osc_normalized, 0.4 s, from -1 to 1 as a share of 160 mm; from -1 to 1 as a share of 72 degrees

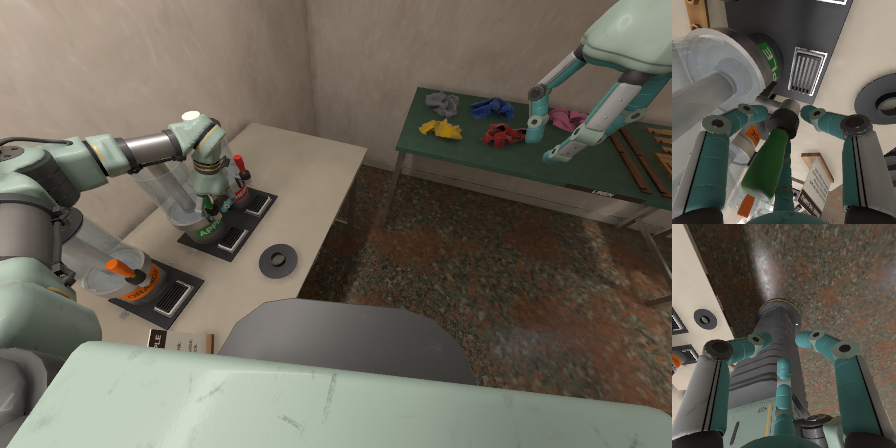R 383 -252 1352, 0 0 -100, -82 -58 0, 32, tips 0 -24 147, 21 12 146, -21 12 146. L 496 422 1007, -13 30 -95, 39 -86 -33, 43, tips 0 30 147, 26 -15 147, -25 -15 147. Base. Camera 100 8 1527, 58 6 -81, 10 -100 0

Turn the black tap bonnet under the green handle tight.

[0.000, 0.000, 0.000, 0.000, 0.000, 0.000, 0.55, 0.000, 0.000, 0.000, 0.000, 0.000, 0.000, 0.000, 0.000, 0.000, -0.005, 0.009, 0.003, -0.002, 0.002, -0.001, 0.49, 0.000, -0.031, 0.000, -0.036, 0.022, 0.004, 0.023, 0.011, 0.001, 0.000, 0.000, 0.000]
